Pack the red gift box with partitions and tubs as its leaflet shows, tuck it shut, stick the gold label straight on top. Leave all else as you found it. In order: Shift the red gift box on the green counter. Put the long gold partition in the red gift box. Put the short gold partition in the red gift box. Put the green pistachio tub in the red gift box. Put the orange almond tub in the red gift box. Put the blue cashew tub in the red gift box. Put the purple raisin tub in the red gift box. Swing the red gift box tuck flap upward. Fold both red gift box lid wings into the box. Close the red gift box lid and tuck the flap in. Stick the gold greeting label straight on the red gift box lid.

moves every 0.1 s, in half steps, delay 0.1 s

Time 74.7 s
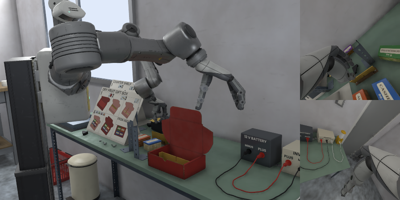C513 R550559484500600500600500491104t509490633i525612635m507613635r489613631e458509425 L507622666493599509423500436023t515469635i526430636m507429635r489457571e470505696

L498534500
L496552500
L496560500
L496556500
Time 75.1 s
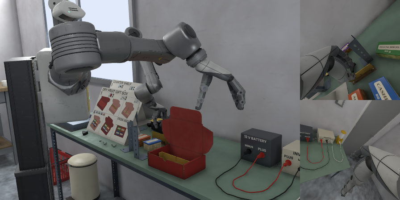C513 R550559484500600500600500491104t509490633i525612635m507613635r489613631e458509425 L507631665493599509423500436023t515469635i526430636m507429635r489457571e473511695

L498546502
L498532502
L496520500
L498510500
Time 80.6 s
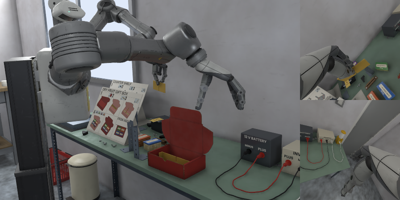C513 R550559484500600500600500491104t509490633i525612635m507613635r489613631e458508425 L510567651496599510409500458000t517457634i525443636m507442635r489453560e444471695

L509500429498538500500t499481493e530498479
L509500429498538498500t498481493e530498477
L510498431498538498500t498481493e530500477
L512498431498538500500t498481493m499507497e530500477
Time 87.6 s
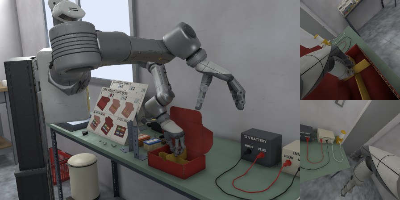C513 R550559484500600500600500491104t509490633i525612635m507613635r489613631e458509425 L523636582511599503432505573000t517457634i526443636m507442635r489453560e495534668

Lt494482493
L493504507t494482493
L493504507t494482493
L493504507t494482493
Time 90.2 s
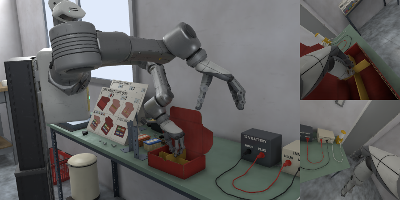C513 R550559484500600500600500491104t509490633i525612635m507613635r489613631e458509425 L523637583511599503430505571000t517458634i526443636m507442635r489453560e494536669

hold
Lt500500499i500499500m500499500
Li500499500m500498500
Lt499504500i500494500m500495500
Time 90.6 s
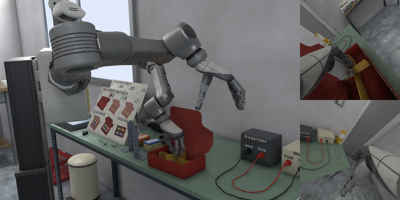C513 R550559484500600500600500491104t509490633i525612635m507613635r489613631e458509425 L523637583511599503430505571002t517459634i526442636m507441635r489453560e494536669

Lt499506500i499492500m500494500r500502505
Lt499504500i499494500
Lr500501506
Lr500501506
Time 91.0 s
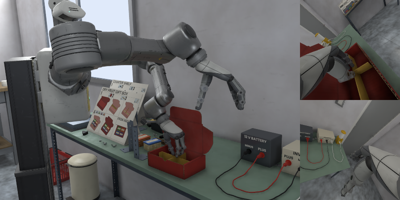C513 R550559484500600500600500491104t509490633i525612635m507613635r489613631e458509425 L523637583511599503430505571013t516464634i525435636m507434635r489455565e494536669

Lr500501505
hold
Lr500501502
hold
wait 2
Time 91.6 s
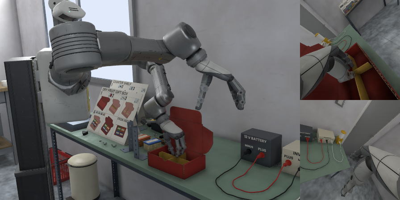C513 R550559484500600500600500491104t509490633i525612635m507613635r489613631e458509425 L523637583511599503430505571014t516464634i525434636m507434635r489457571e494536669

hold
L496488502
L496474502
L498456500
L498444500
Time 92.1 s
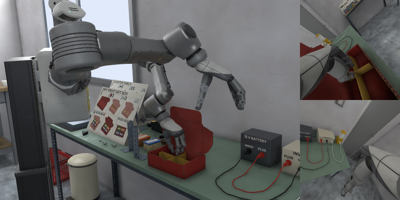C513 R550559484500600500600500491104t509490633i525612635m507613635r489613631e458509425 L523634583511599503430505571014t516464634i525434636m507434635r489457571e494533669

L498426502
L498414500
L498406500e491404489
L498404500502502502500e487398485
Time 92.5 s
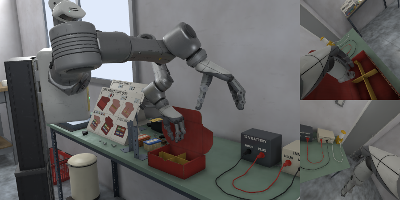C513 R550559484500600500600500491104t509490633i525612635m507613635r489613631e458509425 L523617583511599503430505571014t516464634i525434636m507434635r489457571e493520670

L498404502e479398488
L498404502502502502500e475402486
L498404502502502504500
L498404500
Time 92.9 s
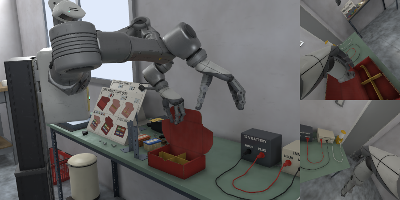C513 R550559484500600500600500491104t509490633i525612635m507613635r489613631e458508425 L523596583510599505431504572014t516464634i525434636m507434635r489457571e488498668

L498406500502500502500
L498408500502502502500
L498420502
L498436502500500502500
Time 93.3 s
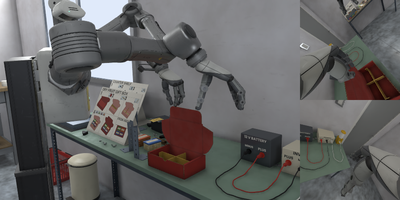C513 R550559484500600500600500491104t509490633i525612635m507613635r489613631e458508425 L523576583509599506431502573014t516464634i525434636m507434635r489457571e480480667

L498454502500500502500
L498468502
L498482502
hold
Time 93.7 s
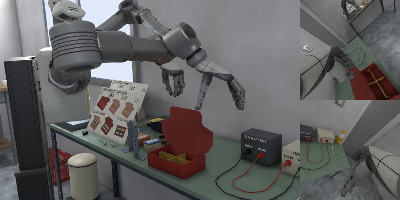C513 R550559484500600500600500491104t509490633i525612635m507613635r489613631e458508425 L523567583508599507431501573014t516464634i525434636m507434635r489457571e475476669

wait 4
L496500502
hold
hold
hold
Lt500502501i501498501m500501500
Lt498511503i500486503m499508494
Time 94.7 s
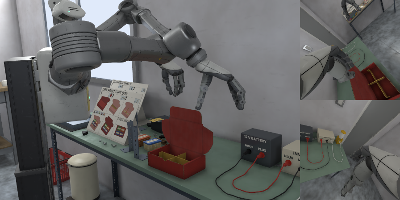C513 R550559484500600500600500491104t509490633i525612635m507613635r489613631e458508425 L523567583508599507431501573014t516464634i525434636m507434635r489457571e475476670

Lt495526502i496470502m499520474
Lt494537499i493462498m499518456
Lt495533496i494469496m501508457
Li494483496m501500476
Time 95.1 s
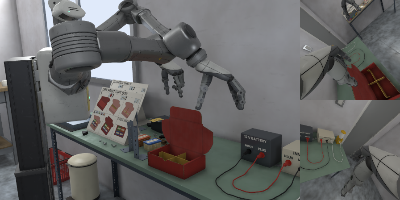C513 R550559484500600500600500491104t509490633i525612635m507613635r489613631e458508425 L523567583508599507431501573053t511496636i521398637m506455598r489457571e475476670

Lt499509498
Lm500499496
hold
L496500504502496500500t501495501i500504501
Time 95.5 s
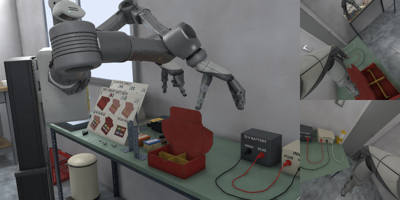C513 R550559484500600500600500491104t509490633i525612635m507613635r489613631e458508425 L523567583508599507431501573074t509510633i516387634m506453581r489457571e475476670

L499500510502490500500i500503501e497486486
L499498516502482500500t500488502i500510503m500500498r500499498
L502496522504476498500t500499500i500503501m501500500r500499500
L502498526506472497500i500501500m500500501
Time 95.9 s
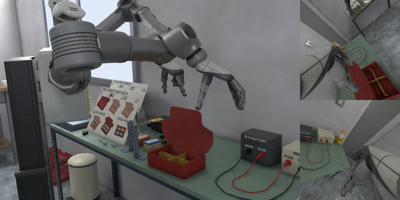C513 R550559484500600500600500491104t509490633i525612635m507613635r489613631e458508425 L523568585507599509425500566062t510502635i516395636m506453579r489456570e474473668

L503498530506466499500i500497499r500500501
L505498532508464499500
L505498532508464497500
L505498532508464497500
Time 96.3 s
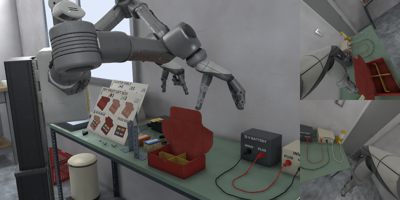C513 R550559484500600500600500491104t509490633i525612635m507613635r489613631e458508425 L525567592505599515411498545066t509505634i516393636m506453580r489456571e472468664

L505498532508464497500e499482466
L505498532508464497500
L505498532508464497500
L505500534508464497500
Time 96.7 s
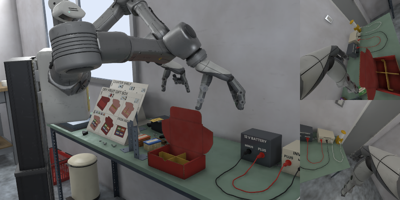C513 R550559484500600500600500491104t509490633i525612635m507613635r489613631e458509425 L526567599502598520402498519066t509505634i516393636m506453580r489456571e472465658

L505500534508464499500
L505498532508464499500
L505498532508464499500
L505498532508464499500
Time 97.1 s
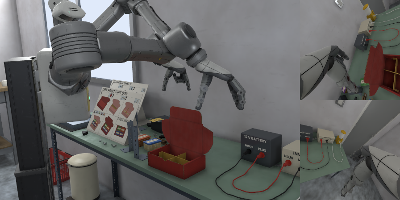C513 R550559484500600500600500491104t509490633i525612635m507613635r489613631e458509425 L528567606497597525400499491066t509505634i516393636m506453580r489456571e473463653

L505500532506464499500
L505500532506464501500e514504475
L505500534506464503500e514506477
L507498533506464503500
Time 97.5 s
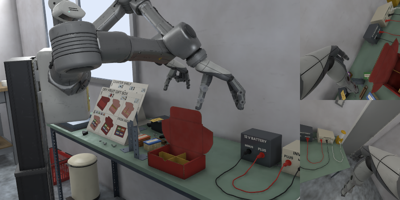C513 R550559484500600500600500491104t509490633i525612635m507613635r489613631e458509425 L530568613488596527407499464066t509505634i516393636m506453580r489456571e475464648

L507498533504466504500
L507498533504466504500
L507500533504464504500
L507500533507464505500
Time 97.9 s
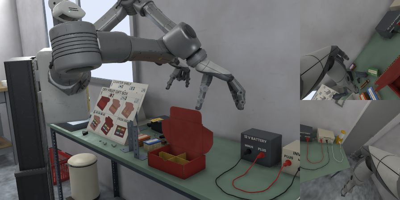C513 R550559484500600500600500491104t509490633i525612635m507613635r489613631e458509425 L531567620479594526420498441066t509505634i516393636m506453580r489456571e477466647

L505500534507464505500
L505500534504464504500
L505498536504466504500
L505498536505466506500
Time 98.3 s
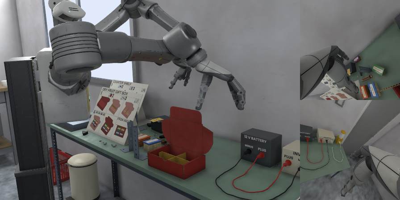C513 R550559484500600500600500491104t509490633i525612635m507613635r489613631e458509425 L533568627468592522439498421066t509505634i516393636m506453580r489456571e481470646

L505500536505464506500e519524492
L507500535504464504500
L507498531504468504500
L503500528504472504500
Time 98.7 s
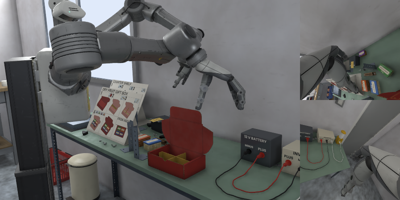C513 R550559484500600500600500491104t509490633i525612635m507613635r489613631e458509425 L535568634460591515462499407066t509505634i516393636m506453580r489456571e484474646

L502500524504476504500
L502498520502482502500
L499498512502490502500
L497498508502494500500
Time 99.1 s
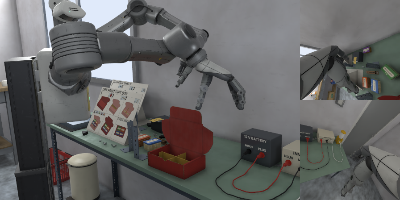C513 R550559484500600500600500491104t509490633i525612635m507613635r489613631e458509425 L536567638456589510478500402066t509505634i516393636m506453580r489456571e486478647

L496498504500498500500
hold
hold
L498520502
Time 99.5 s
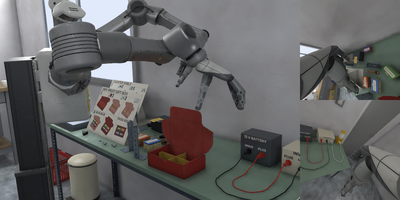C513 R550559484500600500600500491104t509490633i525612635m507613635r489613631e458509425 L536567639456589510479500402066t509505634i516393636m506453580r489456571e487479647

L498544502
L498564502
L498578502e529558509
L496592502e533570509
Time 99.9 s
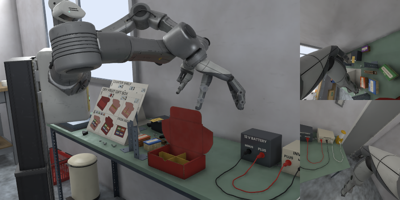C513 R550559484500600500600500491104t509490633i525612635m507613635r489613631e458509425 L536578639455589510479500402066t509505634i516393636m506453580r489456571e490484647

L496600502
L496604502e530582503
L498604500e527592510
L498600502e524586500
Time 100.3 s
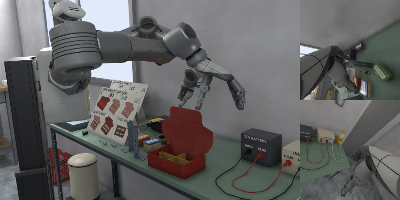C513 R550559484500600500600500491104t509490633i525612635m507613635r489613631e458508425 L536601639455589510479500402066t509505634i516393636m506453580r489456571e496499648

L496592502
L496576500
L496558502
L498540502
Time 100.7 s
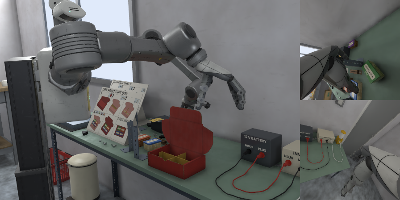C513 R550559484500600500600500491104t509490633i525612635m507613635r489613631e458509424 L536620639455589510479500402066t509505634i516393636m506453580r489456571e500515648

L498526502
hold
L496502500
hold
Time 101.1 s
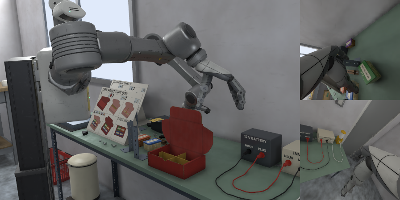C513 R550559484500600500600500491104t509490633i525612635m507613635r489613631e458509425 L536624639455589510479500402066t509505634i516393636m506453580r489456571e501520647

hold
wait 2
L498496502
hold
hold
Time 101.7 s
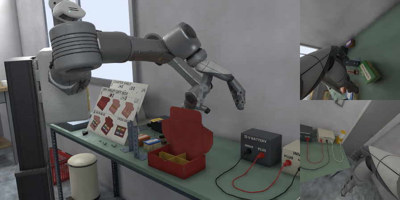C513 R550559484500600500600500491104t509490633i525612635m507613635r489613631e458509425 L536624639456589510479500402066t509505634i516393636m506453580r489456571e501520647

hold
L498516502
L498534500500502500500
L498550500e504552496
L498558502500502498500e504564500
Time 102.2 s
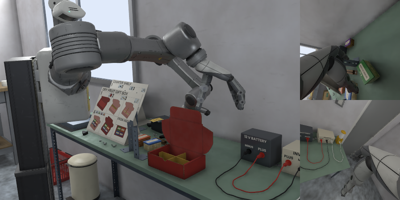C513 R550559484500600500600500491104t509490633i525612635m507613635r489613631e458509425 L536628639455589510479500402066t509505634i516393636m506453580r489456571e501523646

L496558500
L496546500
L496532502
L496520500
